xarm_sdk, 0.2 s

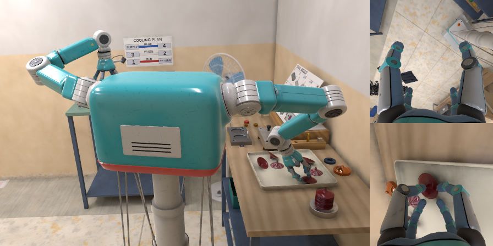R 309 -519 29, 4 -54 -84, 52 73 -44, 34, tips 0 -24 123, 24 0 123, 0 24 123, -24 0 123. L 368 356 398, 0 0 -100, 0 -100 0, 126, tips 0 73 123, 73 0 123, 0 -73 123, -73 0 123. Base. Camera -1036 -324 796, 91 21 -37, 21 -98 -5
right.set_servo_cartesian([308.6, -518.9, 29.2, -152.4, 18.1, 154.0])
right.set_gripper_position(232)
right.move_thumb(0.0, -23.8, 122.9)
right.move_index(23.7, 0.0, 123.3)
right.move_middle(0.0, 24.1, 123.1)
right.move_ring(-24.0, 0.0, 122.9)
left.set_servo_cartesian([367.8, 355.7, 397.6, 180.0, 0.1, 0.0])
left.set_gripper_position(850)
left.move_thumb(0.0, 72.7, 123.1)
left.move_index(72.8, 0.0, 123.1)
left.move_middle(0.0, -72.8, 123.1)
left.move_ring(-72.8, 0.0, 123.1)
base.move(0.0, 0.0, 0.0)

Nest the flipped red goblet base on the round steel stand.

right.set_servo_cartesian([308.5, -510.9, 38.2, -159.9, 13.7, 151.9])
right.set_gripper_position(183)
right.move_thumb(0.0, -20.8, 121.9)
right.move_index(18.7, 0.0, 121.3)
right.move_middle(0.0, 19.1, 121.1)
right.move_ring(-20.0, 0.0, 120.9)
left.set_servo_cartesian([367.8, 355.8, 397.6, 180.0, 0.0, 0.0])
